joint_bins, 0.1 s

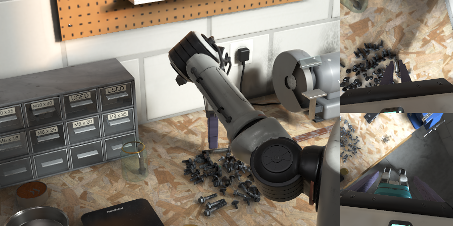R joints 132 12 -86 96 -47 97 -93, 305 6 1206, 0 0 -100, 0 -100 0, 128. L joints -55 133 18 65 -48 61 -73, 529 519 942, 7 3 -100, 91 40 7, 19. Torso joints 382. Camera -770 90 1750, 81 35 -46, 38 -93 -4

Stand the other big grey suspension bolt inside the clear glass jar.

128 128 128 128 128 128 128 255 125 128 129 128 128 126 128 39 128
